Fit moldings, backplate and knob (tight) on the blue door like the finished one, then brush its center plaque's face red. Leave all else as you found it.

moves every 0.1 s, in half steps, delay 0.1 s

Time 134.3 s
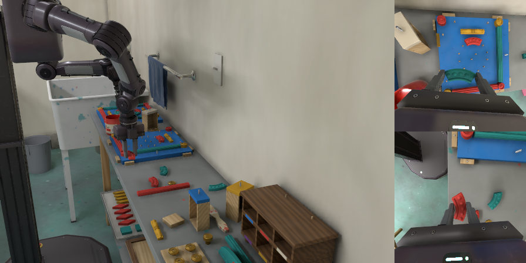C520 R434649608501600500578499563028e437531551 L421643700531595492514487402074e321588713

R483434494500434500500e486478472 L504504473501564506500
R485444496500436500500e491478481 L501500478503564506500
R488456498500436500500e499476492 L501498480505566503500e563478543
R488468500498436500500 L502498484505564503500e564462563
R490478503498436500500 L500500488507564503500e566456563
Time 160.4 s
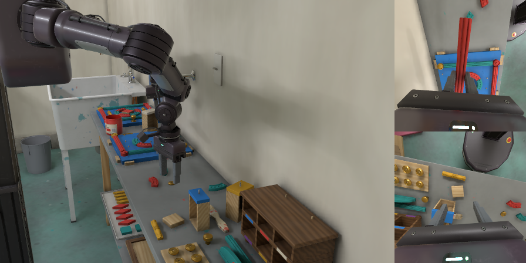C520 R482636528500600500436500577063e478527465 L458625662505600502405505468021e385536669

L493488535500482500500
L497496509502494500500
hold
L497498496
hold
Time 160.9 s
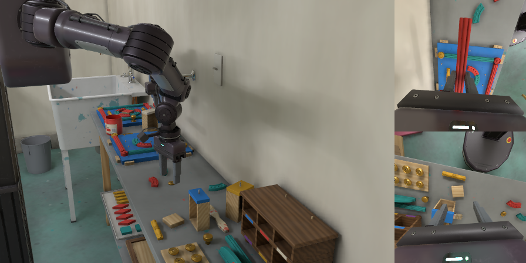C520 R482636528500600500436500577063e478527465 L458624666505600502409505460021e383536669

hold
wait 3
R500502498 L497500496
R498514498e501520504 L497512496e508510499
R498528498e501536504 L498528498e508528499
R500542498e501544504 L500540498e508542499
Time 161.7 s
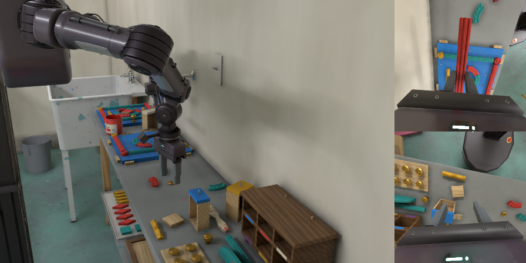C520 R482639528500600500436500577063e478531465 L457627666505600503409505460021e383538669

R500550500e503548508 L500548500e508548497
R498552498e503550508 L498550498e508548497
R498546498e501548506 L498546498e506548497
R498540498e501544504 L498540498e506544497
R498536498e501540504 L498536498e506540497
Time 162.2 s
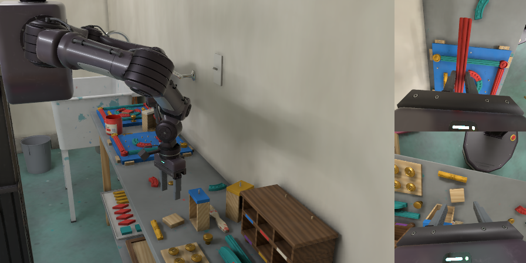C520 R482651528500600500436500577063e478541465 L458639666505600502409505460021e384549669

R500534498e503538506 L498532498e506538499
R500538498e503542506 L498538498e506540499
R498538500e503544504 L498538498e506542499
R498528500e500538502 L498526498e504538499
R500512498e500520502 L498510498e504522499
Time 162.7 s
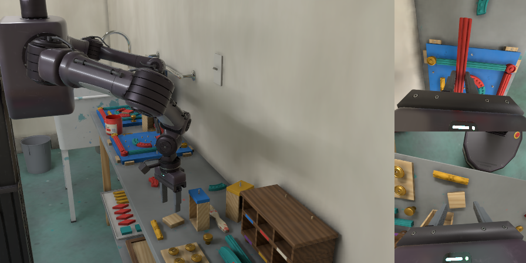C520 R482663528500600500436500577063e478554465 L458651666505600502409505460021e383561669

hold
R498498498
hold
hold
R505528491
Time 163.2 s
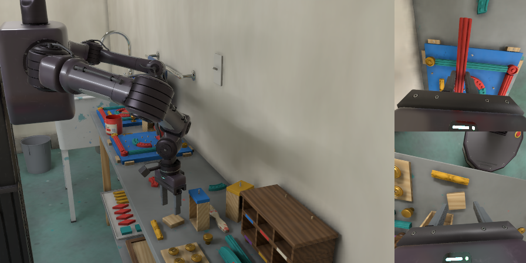C520 R482663528500600500436500577063e478555465 L457651666505600503409505460021e383562669

R510556486498502500500
R508556489
R503540493500500500460
R499522496502500500460
R498506498502500500460
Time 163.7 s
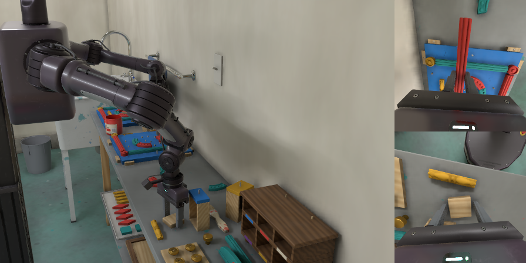C520 R484675526500600499437500578062e478560467 L458651666505600502409505460021e383562669

hold
hold
R498504498500500500460
R498498498500500500490 L501498504
R498470500498500500490 L511504531503500493500
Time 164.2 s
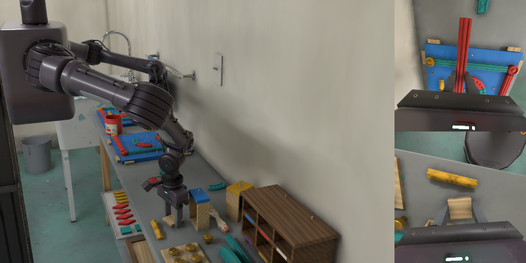C520 R484675526500600500437500578051e478560467 L458651666505600502409505460021e384562669

R497434505500496500490 L522512564506500485500
R485408522500484500500 L526520593509500478500
R470404543500470500500 L533522610510500474500
R459430563498454500500e524472553 L536522618510500472500
R452462574498444500500e530482576 L537522614512502472500
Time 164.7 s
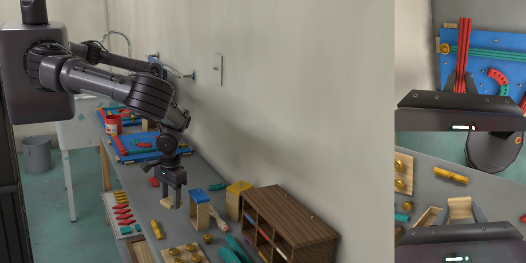C520 R481657531500600500428500569051e478553466 L464655685519598508410520461021e381563670

R459484567500450500500 L530518595511502478500
R469492549500462500500 L522512567508500483500
R481496525500480502500 L511502533
L501498506
R497500496502500500500 L499496496502500500500
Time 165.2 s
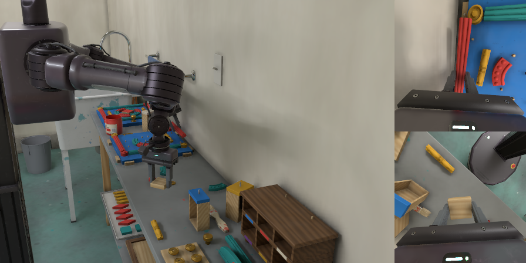C520 R472652547500600499407500537051e484551481 L471660708536592514415538463021e383566668

R499498496
hold
hold
hold
R499500496
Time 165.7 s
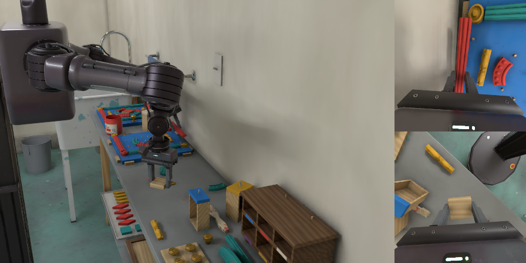C520 R472652546500600500407500537051e483551481 L472660708536592515415539464021e384566668

L499496494
R499500496
hold
hold
hold
Le507508495
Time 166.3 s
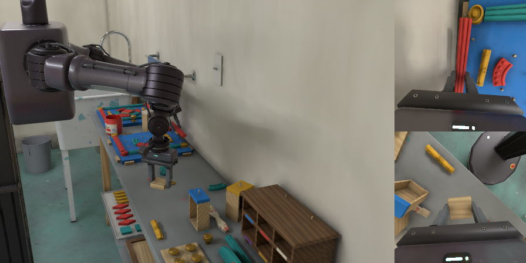C520 R472652546500600500407500537051e483551481 L472660708536592515415539464021e384566668

Le503522491
Le500532488
L497498496e502530488
Le504528487
Le502530486
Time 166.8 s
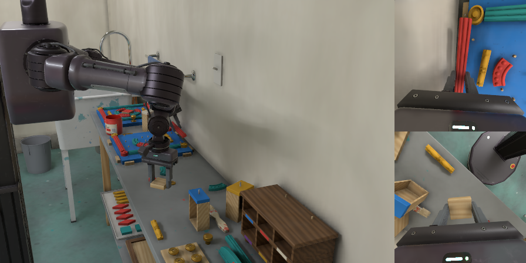C520 R472652546500600500407500537051e483551481 L472660708536592515415539464021e382571667

Le504530485
Le504530483
R500498498 Le506530483
Le507530481
Le507530479
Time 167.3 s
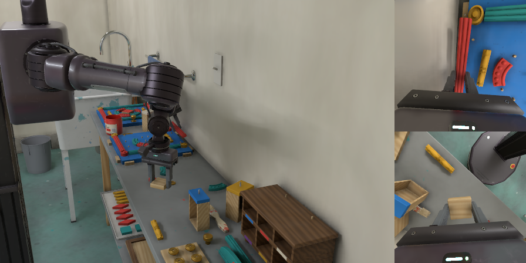C520 R472652546500600500407500537051e483551481 L472660708536592515415539464021e381580663

Le507528479
Le509528478
Le511528478
Le511528476
Le511526476
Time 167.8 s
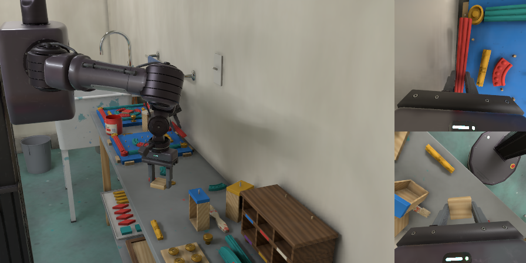C520 R472652546500600500407500537051e483551481 L472660708536592515415538464021e382590657

Le512526474
Le514524472
Le514522472
hold
hold
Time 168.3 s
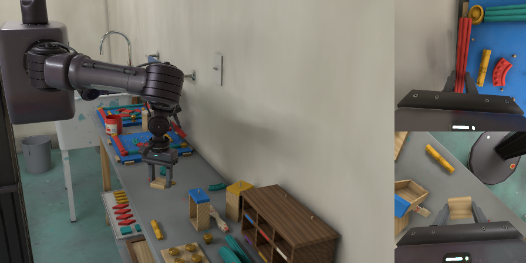C520 R472652546500600500407500537051e483551481 L472660707536592515415539464021e384596650

hold
hold
L495490497495500509500
L491488495491500522500
L491500495488500530500
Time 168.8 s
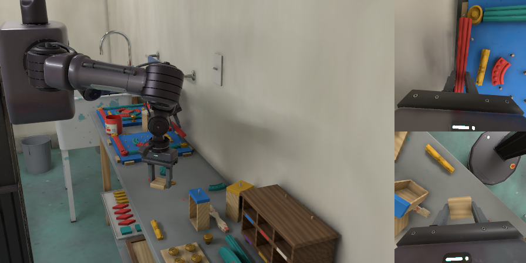C520 R472652546500600500407500537051e483551481 L471659708529595512413531462021e388592652

L489516494487498534500
L491520493488498530500e579434502
L491518493491500524500e564440498
L491510493496500513500
L493500495499500504500
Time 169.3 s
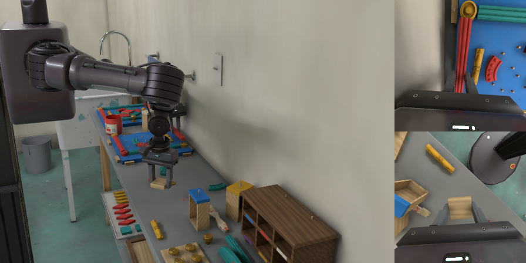C520 R473652546500600500407500537051e483551481 L469664707505600502409506460021e405578653

hold
L495496495
L495498495
L495510495e501506494
L495520495e502510490
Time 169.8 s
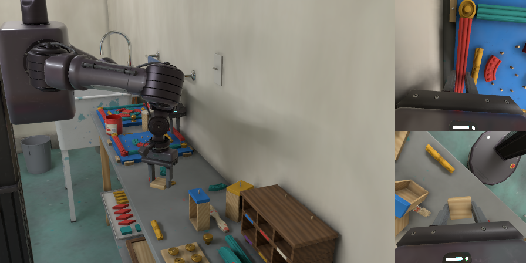C520 R472652546500600500407500537051e483551481 L469665707505600502408505460021e405578652

L495522495e507506491
L497516494e509500493
L497508494
hold
hold
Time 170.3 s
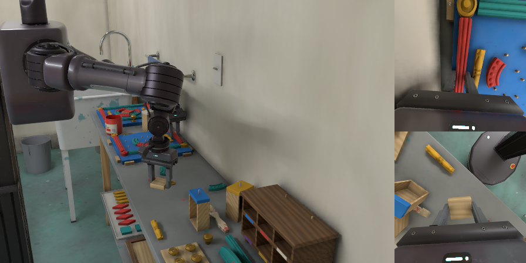C520 R472652546500600500407500537051e483551481 L469670707505600502408505460021e406579651

hold
L495496497500500500500
hold
hold
hold
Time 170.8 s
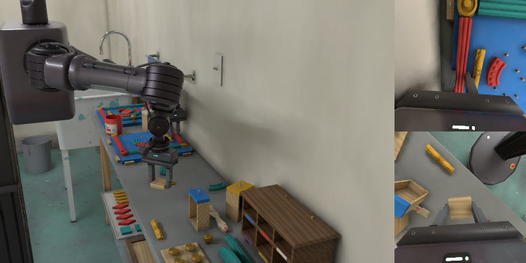C520 R472652546500600500407500537051e483551481 L469670707504600502408504460021e407579651

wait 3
L495496495
L495496495500500500510
L495496495500500500506
hold
hold
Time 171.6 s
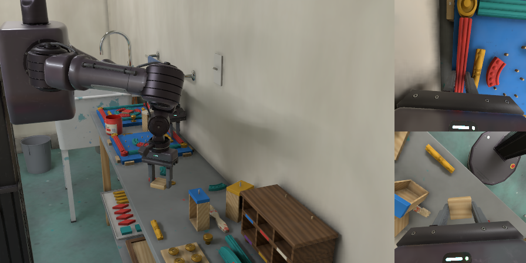C520 R472652546500600500407500537051e483551481 L469670707504600501408504460021e407579651

hold
hold
hold
L497478496502500498500
L497448496501498494512
L492436501504488485500
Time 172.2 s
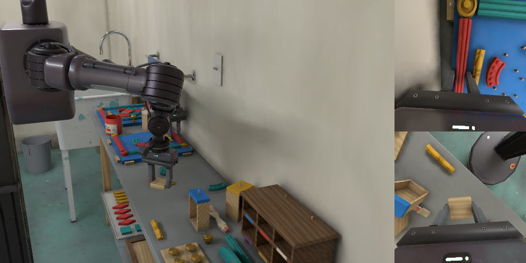C520 R472652546500600500407500537051e483551481 L469668707505600502408505460027e405580651

L484446502508474473500e427550509
L480458501511464464500e410558503
L482466499509460462500
L485472496505458463500
L489478492499456468500
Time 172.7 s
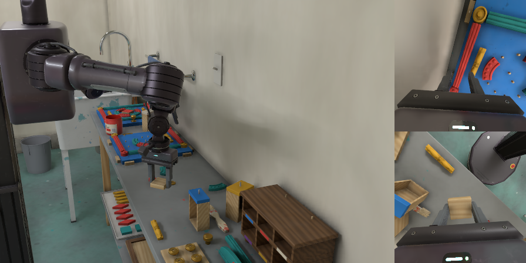C520 R472652546500600500407500537051e483551481 L465654708530594516429533438039e380598650

L492484487490456475500
L495490482483458478500
L499494478477458479500
L502496475473460480500
L504496475474462478500
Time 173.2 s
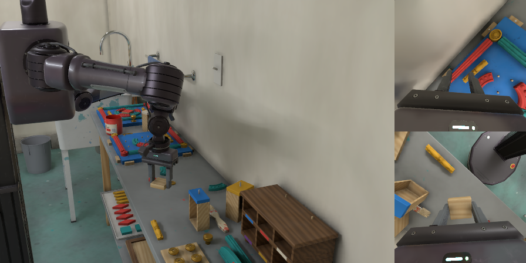C520 R472652546500600500407500537051e483551481 L464651704543588518469534411039e376606641

L504494475476460473500
L506494473477458471500
L508494471479456471500
L511492454479456479500e501532427
L519488422476456491500
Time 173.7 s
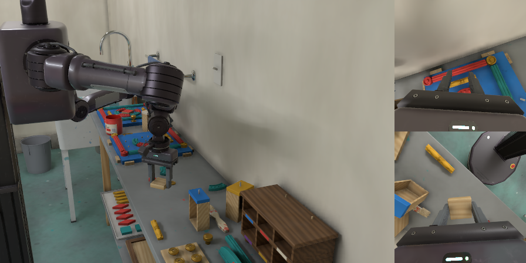C520 R472652546500600500407500537051e483551481 L466651698557580519509517402039e374613629

L527486397473462506500
L527488383473476520500e553504433
L527496385472488526500
L526518389472492526500
L520538414479496523500
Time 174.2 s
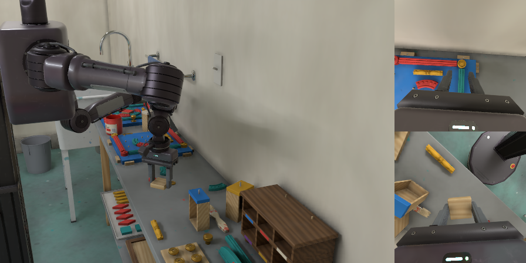C520 R473652546500600500407500537051e483551481 L473649669542590511539493408039e386616607

L507550454488498514500
L500544486
L496524499
hold
hold
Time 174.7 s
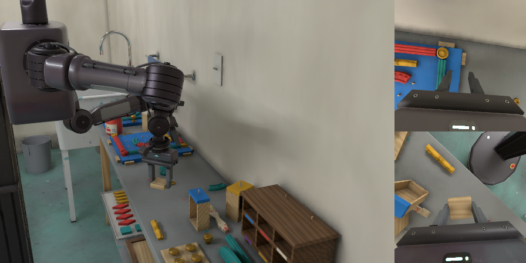C520 R472652546500600500407500537051e483551481 L475659660534594505541490409039e385616608

L500498498
B500497500
B500489500
B500477500
B501464499
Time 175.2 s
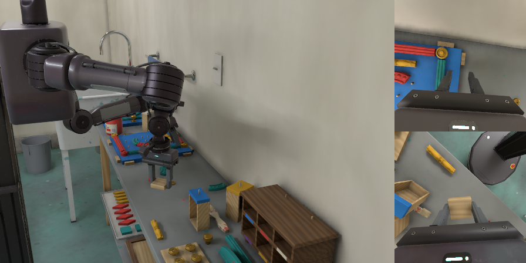C520 R473652545500600499407500537051e484551479 L476659659534594504541489409039e385616606

B501454499
B501447499
B501443499
B501443499
B501447499
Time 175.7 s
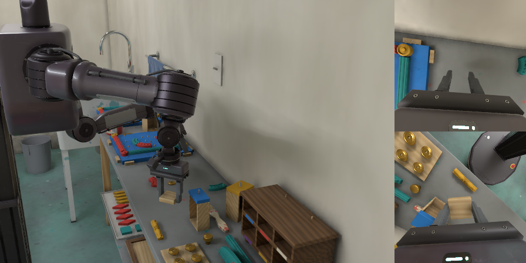C520 R485652518500600500407500537051e497551450 L489659631534594505540490409039e399616577

B501453499
B500461499
B500472499
B500485499
hold
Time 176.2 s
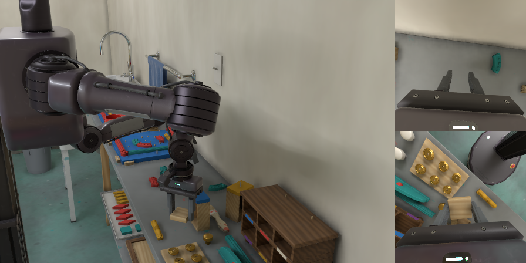C520 R494652497500600500407500538051e505551432 L498659610534594505540490409039e407616560

hold
hold
hold
hold
hold
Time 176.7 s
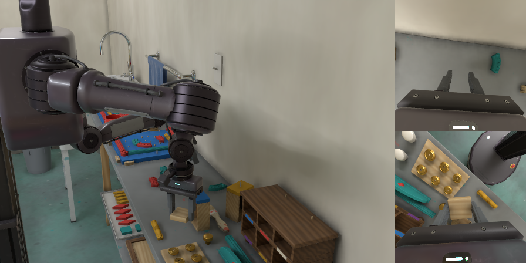C520 R494652498500600499407500538051e505551433 L498659612534594504540490409039e407616560

hold
hold
hold
L515484480499500508500
L534470457498502516500
